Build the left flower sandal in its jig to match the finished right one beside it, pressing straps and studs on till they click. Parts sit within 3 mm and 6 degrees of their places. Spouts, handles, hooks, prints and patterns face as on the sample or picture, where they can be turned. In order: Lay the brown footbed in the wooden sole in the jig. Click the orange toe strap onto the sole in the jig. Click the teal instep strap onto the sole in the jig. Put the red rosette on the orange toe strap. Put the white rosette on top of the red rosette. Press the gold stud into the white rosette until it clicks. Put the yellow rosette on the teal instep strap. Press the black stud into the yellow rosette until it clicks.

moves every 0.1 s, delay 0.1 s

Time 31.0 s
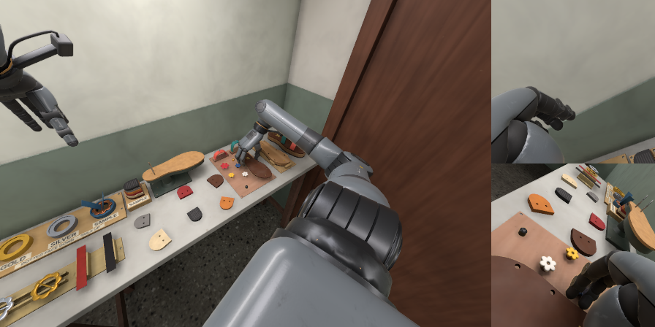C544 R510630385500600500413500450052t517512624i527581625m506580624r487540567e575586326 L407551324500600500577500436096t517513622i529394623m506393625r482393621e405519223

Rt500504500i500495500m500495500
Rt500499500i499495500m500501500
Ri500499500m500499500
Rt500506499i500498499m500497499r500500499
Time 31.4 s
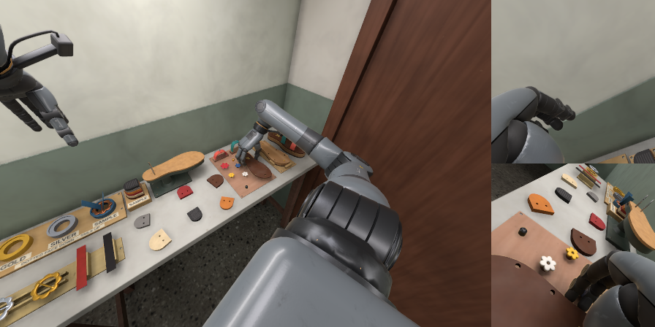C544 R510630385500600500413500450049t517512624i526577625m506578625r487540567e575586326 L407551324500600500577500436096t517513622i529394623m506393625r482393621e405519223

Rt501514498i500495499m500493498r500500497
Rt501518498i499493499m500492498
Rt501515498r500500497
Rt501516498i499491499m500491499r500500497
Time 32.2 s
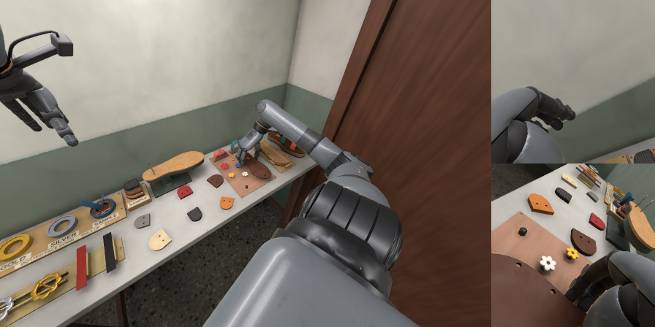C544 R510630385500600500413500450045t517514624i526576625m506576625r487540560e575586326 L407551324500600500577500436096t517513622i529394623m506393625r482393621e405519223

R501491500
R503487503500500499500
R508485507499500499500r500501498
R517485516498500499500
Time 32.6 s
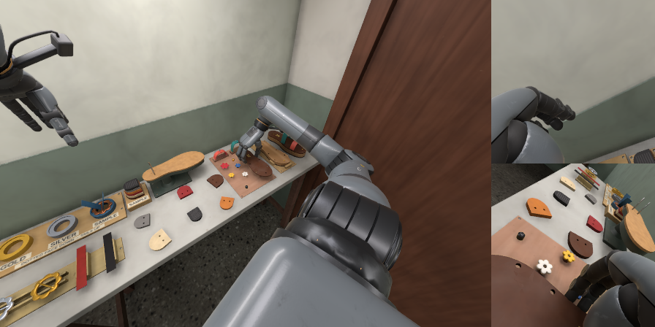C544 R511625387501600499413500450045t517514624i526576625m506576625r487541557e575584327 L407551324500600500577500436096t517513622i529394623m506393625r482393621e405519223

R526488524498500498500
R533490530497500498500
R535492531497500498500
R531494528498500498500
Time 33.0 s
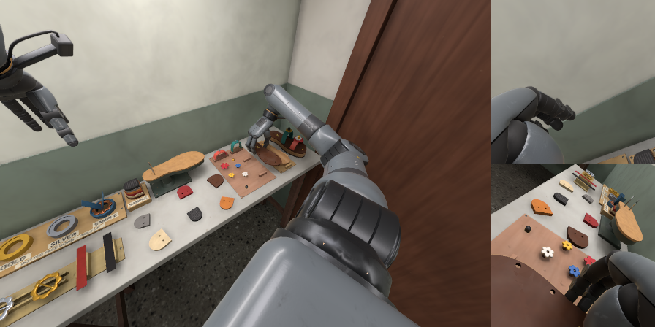C544 R524620398502600495413500450045t517514624i526576625m506576625r487542556e569578333 L407551324500600500577500436096t517513622i529394623m506393625r482393621e405519222

R525497523499500498500
R516504514
R508509507500500499500
R503507502500500499500
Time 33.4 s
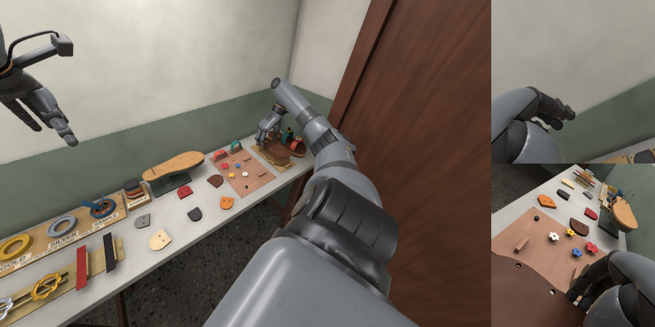C544 R532622405504600493413500450045t517514624i526576625m506576625r487542556e563575337 L407551324500600500577500436096t517513622i529394623m506393625r482393621e405519222

hold
hold
hold
R499505501502499501500
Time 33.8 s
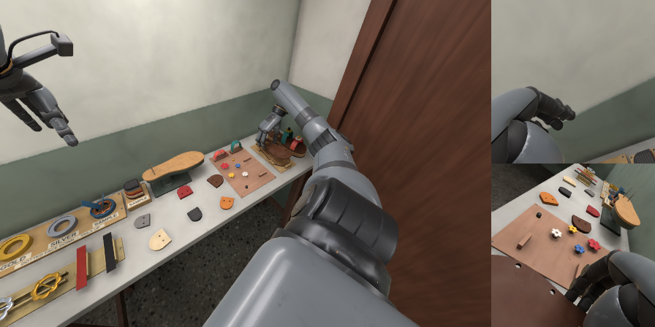C544 R532622405505600494413501450045t517514624i526576625m506576625r487542556e563575337 L407551324500600500577500436096t517513622i529394623m506393625r482393621e405519223

R499510501503498503500
R500511500503498503500
R500508500
R500506500
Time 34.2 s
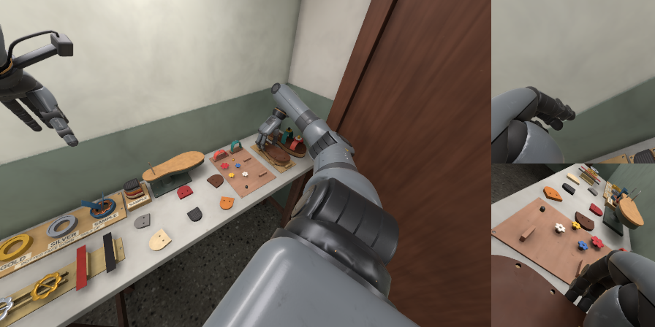C544 R532626405501600497414500448045t517514624i526576625m506576625r487542556e564577336 L407551324500600500577500436096t517513622i529394623m506393625r482393621e405519222

R500505500
R500503500
hold
hold
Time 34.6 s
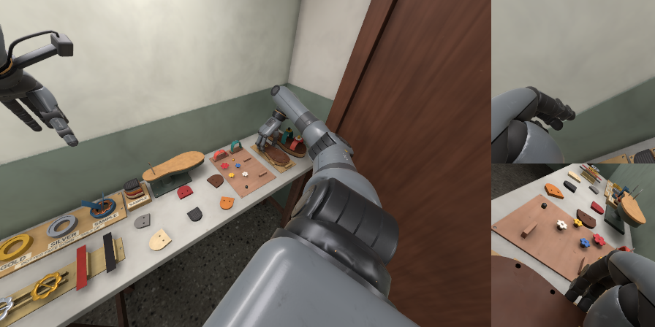C544 R532628405501600497414500449045t517514624i526576625m506576625r487542556e563577337 L407551324500600500577500436096t517513622i529394623m506393625r482393621e405519223

Rt500508499i500496499m500496499
Rt500499500i500499500m500499500
Ri500501500m500501500
Rt500499500i500502500m500502500
Rt500499500i500503500m500503500
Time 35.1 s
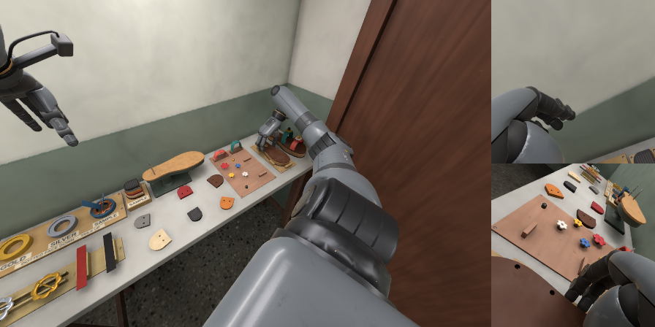C544 R532628405501600497414500449048t517512624i526577625m506577625r487542556e563577337 L407551324500600500577500436096t517513622i529394623m506393625r482393621e405519223

Rt500498500i500503500m500503500
Rt500496500i500505500m500506500r500499504
Rt500498500m500504500r500498506
Rr500498506
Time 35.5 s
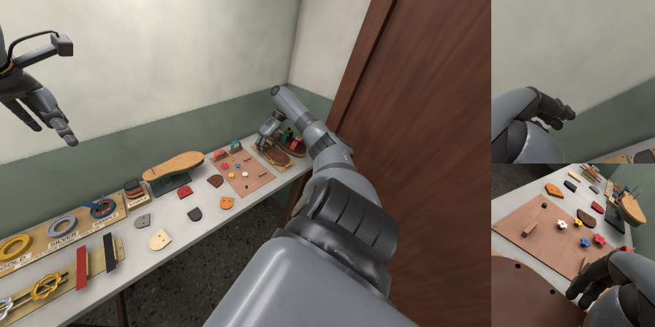C544 R532628405501600497414500449057t517509624i527582625m506583625r487541560e563577336 L407551324500600500577500436096t517513622i529394623m506393625r482393621e405519223

Rt500501500r500500506
hold
Rr500500503
hold
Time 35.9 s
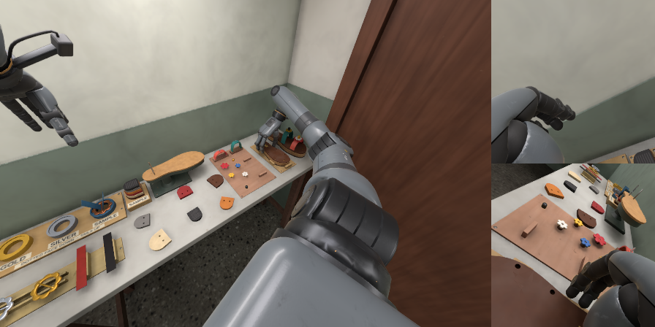C544 R532628405501600497414500449057t517510624i527583625m506583625r487540566e563577336 L407551324500600500577500436096t517513622i529394623m506393625r482393621e405519223

Rr500500501
R500497500
R500493500
R500489500
R500484499
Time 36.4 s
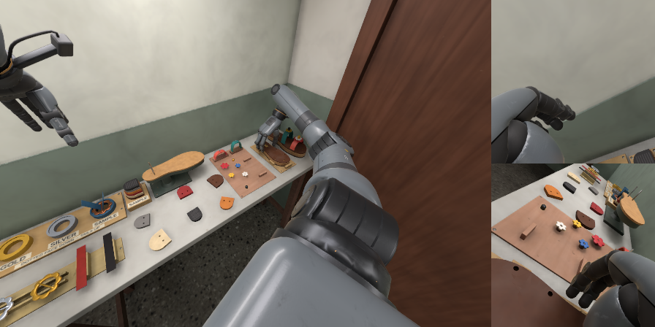C544 R532625405501600497414500448056t517510624i527583625m506583625r487540567e564577336 L407551324500600500577500436096t517513622i529394623m506393625r482393621e405519223

R500483499
R500485500
R500490500
hold
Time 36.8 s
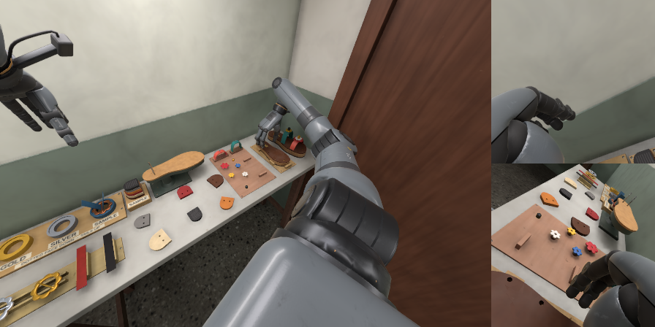C544 R532619405501600497414500449056t517510624i527583625m506583625r487540567e565575337 L407551324500600500577500436096t517513622i529394623m506393625r482393621e405519223

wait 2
Ri500501500
Rt500495500i501507501m500489496
Rt500486500i501514501m500470480
Rt500480499i502518499m500465463
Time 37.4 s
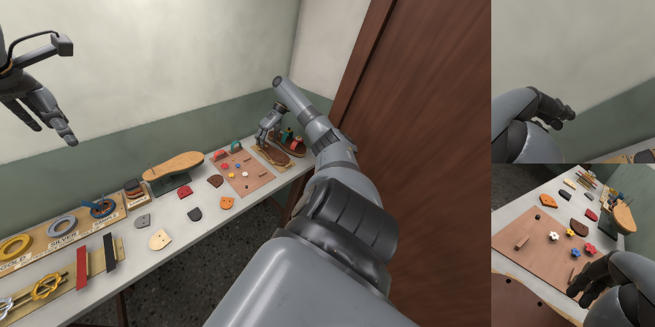C544 R532619405501600497414500449058t517508624i527588625m506576622r487540567e565575337 L407551324500600500577500436096t517513622i529394623m506393625r482393621e405519223

Rt500482498i501514498m500475461
hold
hold
Rm500499494
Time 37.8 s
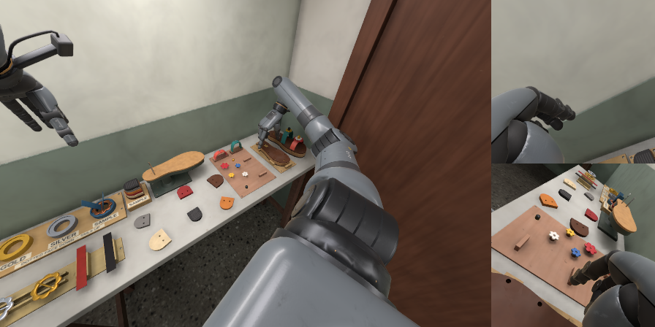C544 R532619405501600497414500449070t517488622i529605624m506544580r487540567e565575337 L407551324500600500577500436096t517513622i529394623m506393625r482393621e405519223

Rm500500495
R496499499t500505501i499490501
R487498497500501500500t500511502i498485501
R474496495500502501500t500514501i499486498e501502499
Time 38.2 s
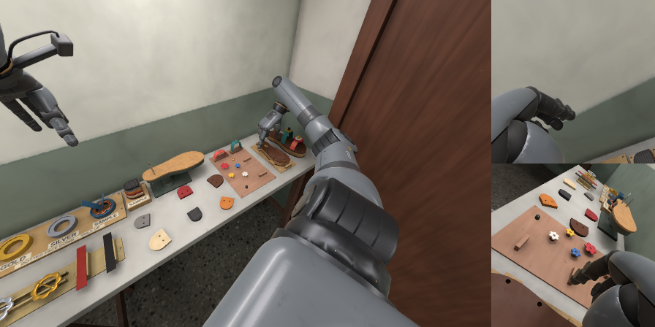C544 R530619405501600497414500449066t517489622i528598625m506544575r487540567e565575337 L407551324500600500577500436096t517513622i529394623m506393625r482393621e405519223

R462495493500503501500t500512501i499488491
R453494491500504501500i499488484
R448494490500504501500i499489487
R446493490501505501500t500501496i499490493
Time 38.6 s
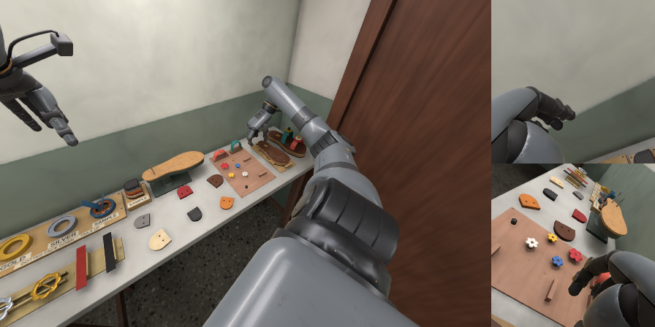C544 R516617403501600497412499452043t517504625i527581616m506544575r487540567e564577337 L407551324500600500577500436096t517513622i529394623m506393625r482393621e405519223

R445493490501505501500t500505492i499490499
R446493490500504501500t500511484i499488500
R447494490500504501500t500510486i499495500
R452497491500504502500t500509491i499495499
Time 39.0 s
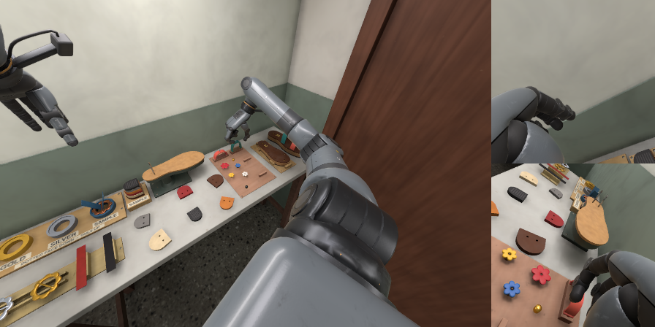C544 R493614398500600498409499458029t517510616i526568609m506544575r487540567e557580338 L407551324500600500577500436096t517513622i529394623m506393625r482393621e405519223

R460501493500504502500t500510498i500497500
R474507495t500512500
R488514497501502501500t500511500
R497514499t500499499i500498499
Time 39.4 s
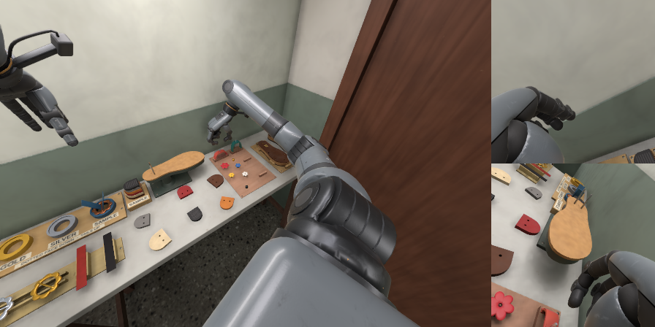C544 R475615395498600498407498463012t517525608i525563609m506544575r487540567e549583339 L407551324500600500577500436096t517513622i529394623m506393625r482393621e405519223

R501507500t501499498i500495498m500500498r500500498
Rt500501500i500499500m500501500r500499500
Rt500503500i500501501m500500501r500500501
Rt500504501i500503501m500500501r500500501
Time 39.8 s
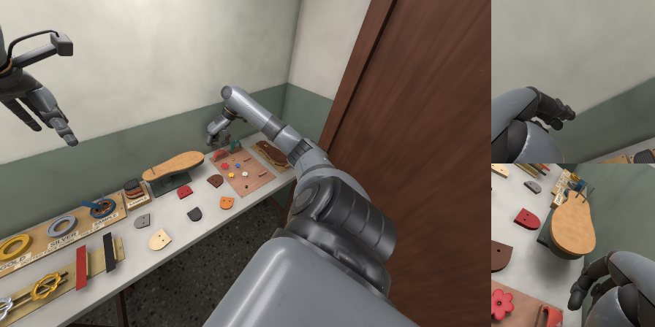C544 R475618395498600498407497464009t517527607i525560608m506544574r487540566e550584339 L407551324500600500577500436096t517513622i529394623m506393625r482393621e405519223

R500503500t500501499i500499499
R500509500t500502500i500501500
R500513499500500499500
R500513499
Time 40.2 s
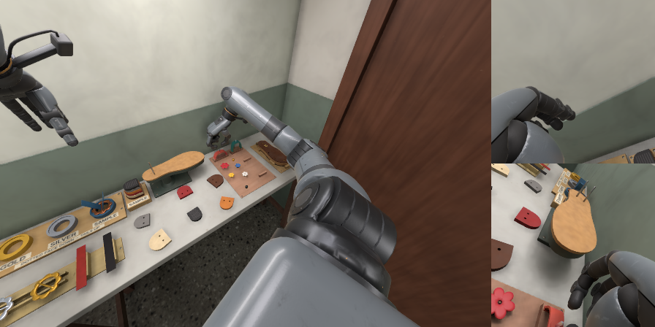C544 R475621395498600498407497464007t517530607i525561609m506544575r487540567e549585338 L407551324500600500577500436096t517513622i529394623m506393625r482393621e405519223

R500510500
R500508500
R499505500
hold
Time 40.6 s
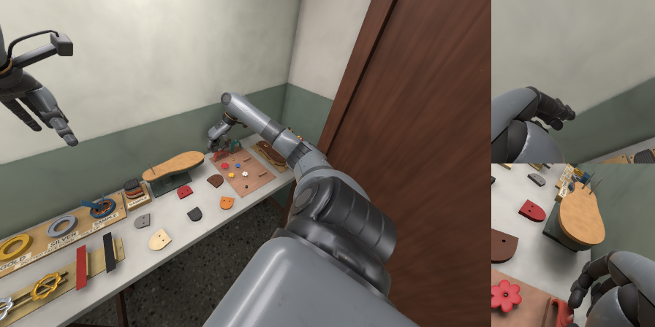C544 R475625395499600499407498464007t517530608i525562609m506544575r487540567e549586338 L407551324500600500577500436096t517513622i529394623m506393625r482393621e405519223

hold
Rt500502500i500497500
Rt500504500i500495500
Rt500504500
Rt500503500i500495500
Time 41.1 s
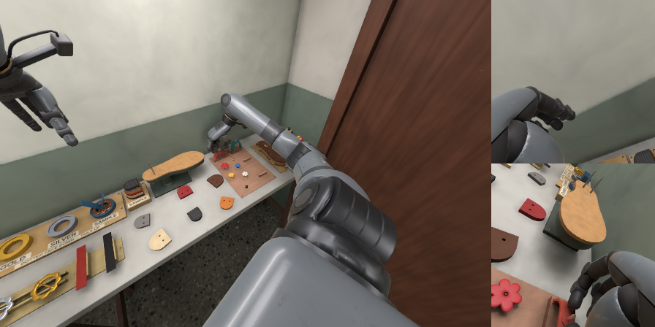C544 R475625395499600499407498464004t517532608i525560609m506544575r487540567e549586338 L407551324500600500577500436096t517513622i529394623m506393625r482393621e405519223

Rt500503500i500495500
Rt500503500i500495500
Rt500504500i500495500
Rt500504500
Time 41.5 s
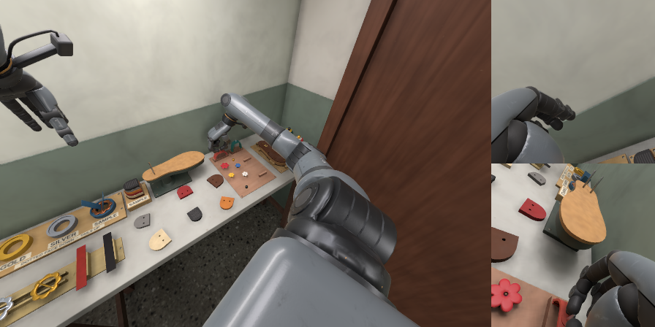C544 R475625395499600499407498464000t517536608i525554609m506544575r487540567e549586338 L407551324500600500577500436096t517513622i529394623m506393625r482393621e405519223

Rt500501499i500499499
Rt501503497i500497497m500500497r500500497
hold
Rt501504498i500496498m500500497r500500497
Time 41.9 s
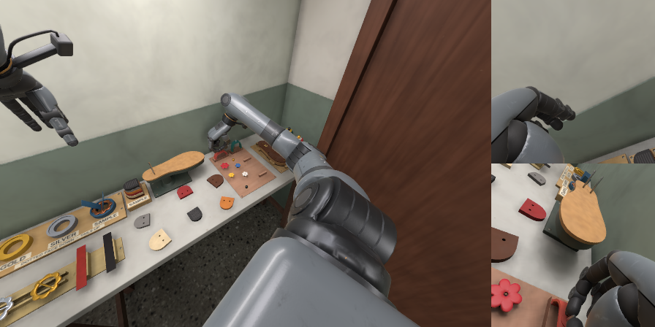C544 R475625395499600499407498464000t517537608i524552609m506544574r487540566e549586338 L407551324500600500577500436096t517513622i529394623m506393625r482393621e405519223

Rm500500497r500500497
Rm500500497r500500497
Rm500500497r500500497
hold
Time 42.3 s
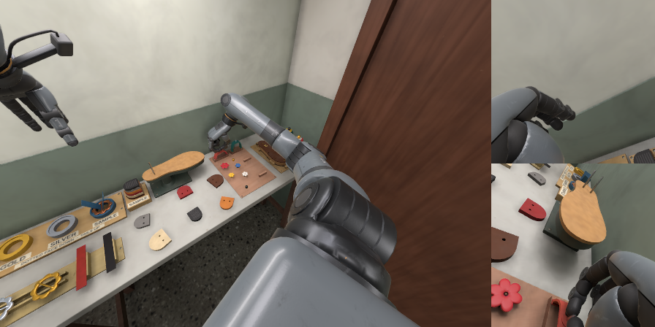C544 R475625395499600499407498464000t517537607i524552609m506544569r487540561e549586338 L407551324500600500577500436096t517513622i529394623m506393625r482393621e405519223

R500496500m500500497r500501498
R500491499
R500484499
R502479500m500500498r500501499
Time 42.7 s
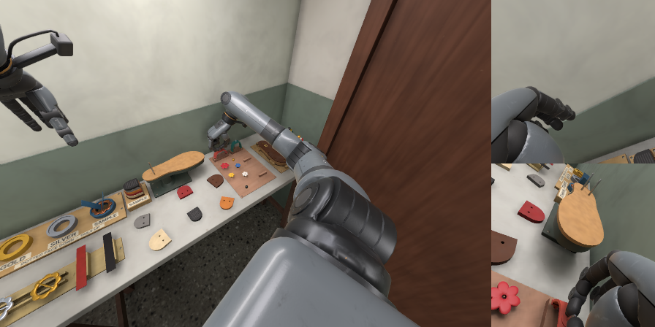C544 R475623395499600498407498464000t517537607i524552609m506544567r487541559e549586338 L407551324500600500577500436096t517513622i529394623m506393625r482393621e405519222

R509476500
R519478499
R533485497e527492495
R545491496
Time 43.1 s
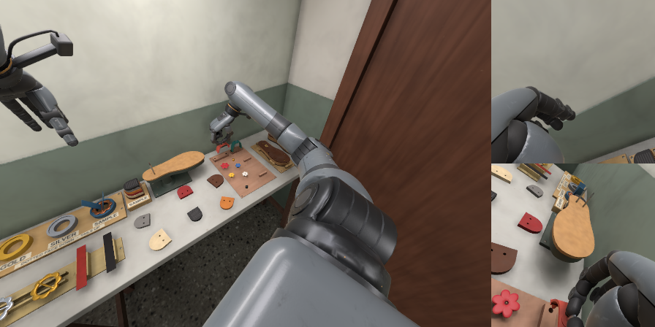C544 R480614395498600499407498464000t517537607i524552609m506544565r487542558e553583338 L407551324500600500577500436096t517513622i529394623m506393625r482393621e405519223

R551496496
R551499497
R551499497499500500500
R552499496
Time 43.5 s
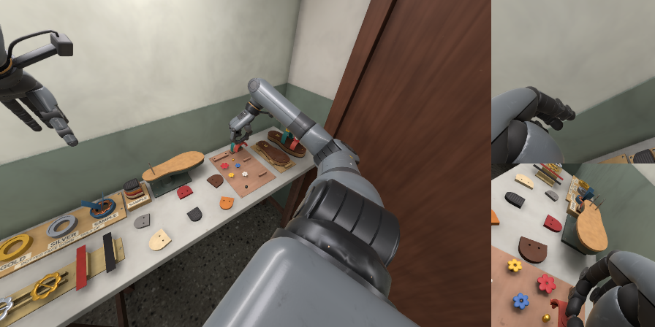C544 R502612393498600499407498464000t517537607i524552609m506544565r487542558e567581333 L407551324500600500577500436096t517513622i529394623m506393625r482393621e405519223

R552499496
R553500496
R553500496
R551500496
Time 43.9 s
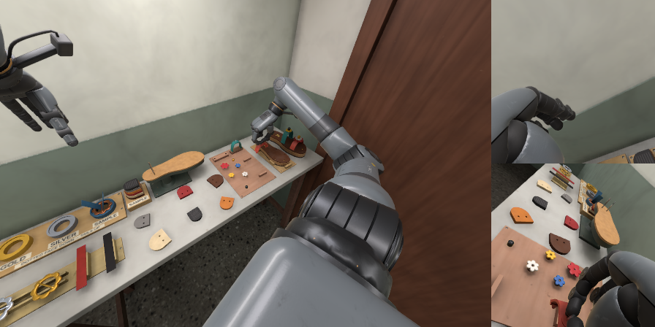C544 R524612392498600499407497464000t517537607i524552609m506544565r487542558e579580326 L407551324500600500577500436096t517513622i529394623m506393625r482393621e405519223

R544501497
R536504498
R522508499
R511511499
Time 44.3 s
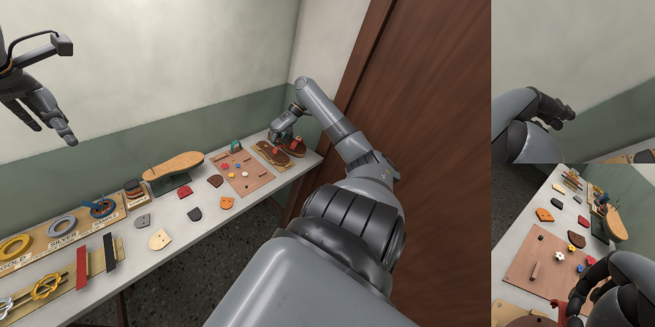C544 R542613390498600498407497464000t517537607i524552609m506544565r487542558e585581320 L407551324500600500577500436096t517513622i529394623m506393625r482393621e405519223

R504508500
hold
hold
hold
R499506500499506500500
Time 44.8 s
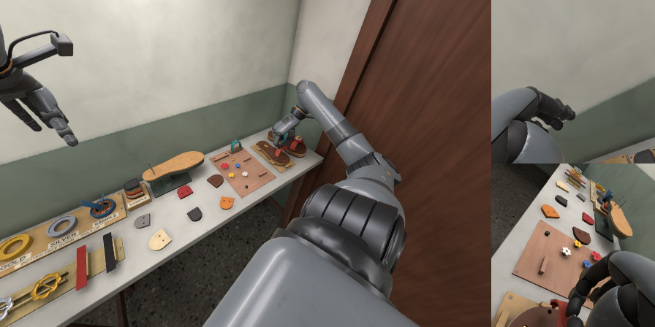C544 R544615390498600498407498464000t517537607i524552609m506544565r487542558e586581319 L407551324500600500577500436096t517513622i529394623m506393625r482393621e405519223

R499511501498511501500e504504493
R499511500498509501500
R499508500
R500506500
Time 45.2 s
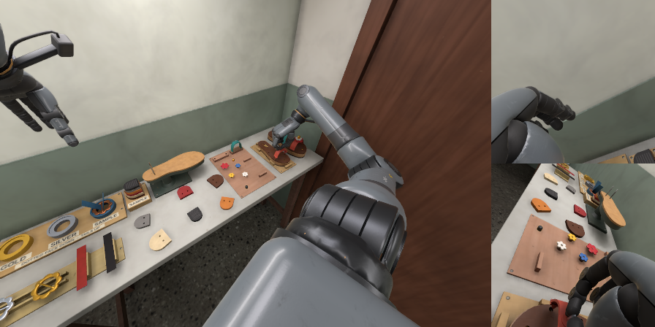C544 R543619390497600496403496474000t517537607i524552609m506544565r487542558e587583318 L407551324500600500577500436096t517513622i529394623m506393625r482393621e405519223

R500505500
R500503500
hold
hold
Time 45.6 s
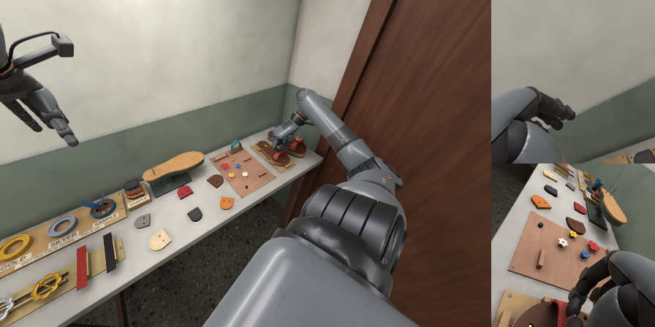C544 R543621390497600496403496475000t517537607i524552609m506544565r487542558e586583317 L407551324500600500577500436096t517513622i529394623m506393625r482393621e405519222

hold
R500502500t501505498i499494497r500500499
R500504500t501506498m500501499r500501499
R500506500r500501499
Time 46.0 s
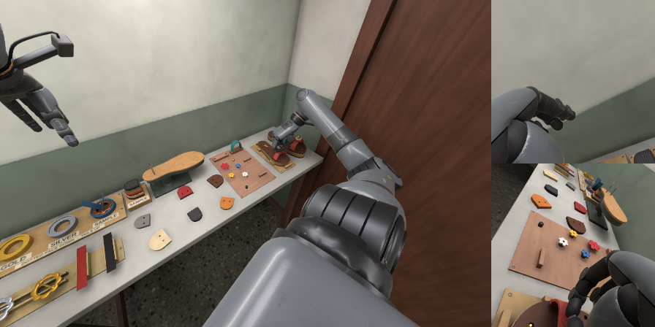C544 R543622391497600496403496475000t517537607i524551609m506544565r487542558e586584317 L407551324500600500577500436096t517513622i529394623m506393625r482393621e405519223

R500507500i500494496
R500510499t502506498r500500499
R501513499
R501515500
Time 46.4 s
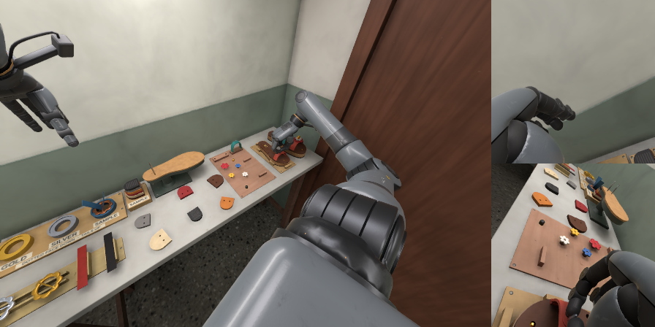C543 R543623391497600497403496475000t517537606i524551608m506545564r486543557e586584318 L407551324500600500577500436096t517513622i529394623m506393625r482393621e405520223

R501518500
R501518500
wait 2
R501513500t501503500i500497499
R501509500t500500501i500499500
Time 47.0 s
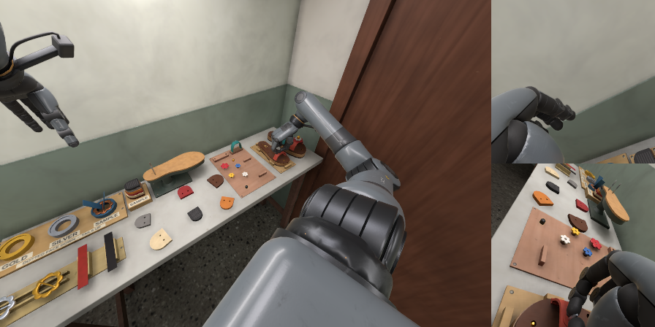C543 R543623392497600498403497474000t517536605i524551607m506545564r486543556e586585319 L407551324500600501577500436096t517513622i529394623m506393625r482393621e405520224

R501504500t500499500i500501500
R501499500t500498500i500502500
R501494500t500497500i500503500
R500489500t500496500i500503500
